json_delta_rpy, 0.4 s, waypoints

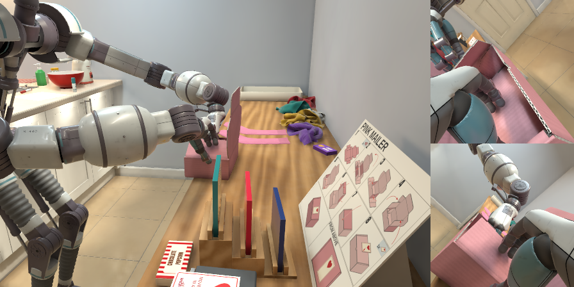R 751 -85 109, 26 44 -86, -3 89 45, 58, tips 22 19 153, 30 97 155, 6 98 155. L 747 85 24, 23 -4 -97, 9 100 -2, 71, tips 21 -12 153, 30 -104 155, 6 -103 154. Base. Camera 936 -1097 476, -15 94 -32, 99 16 -1

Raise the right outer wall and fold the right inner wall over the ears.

{"right": {"position": {"x": 18.5, "y": 17.3, "z": -23.6}, "rotation": {"roll": -5.2, "pitch": -2.8, "yaw": 1.2}, "grip": 0.50, "thumb": {"thumb_x": -0.2, "thumb_y": -0.4, "thumb_z": 0.0}, "index": {"index_x": 0.0, "index_y": 2.4, "index_z": -1.0}}, "left": {"position": {"x": -0.1, "y": 1.7, "z": -12.5}, "rotation": {"roll": -0.8, "pitch": 0.5, "yaw": 0.1}, "grip": 0.64, "thumb": {"thumb_x": 4.9, "thumb_y": 3.7, "thumb_z": -0.2}, "index": {"index_x": 0.1, "index_y": -1.3, "index_z": 0.6}, "middle": {"middle_x": 0.1, "middle_y": 0.4, "middle_z": 0.0}}, "base": {"forward": 0.0, "left": 0.1, "turn_left": 0.0}}
